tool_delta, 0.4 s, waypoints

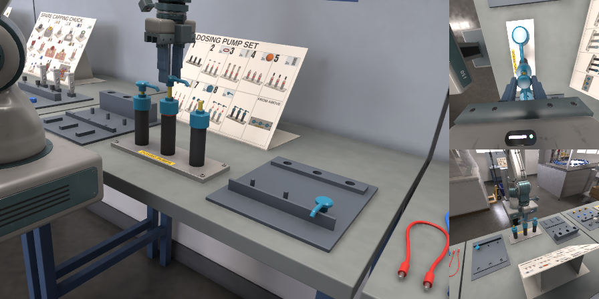R -111 150 822, 0 100 1, 58 0 81, 30. Base. Camera 339, 3 36 93, 100 -8 0

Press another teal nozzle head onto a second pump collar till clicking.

R500500528500500499490 B500500500
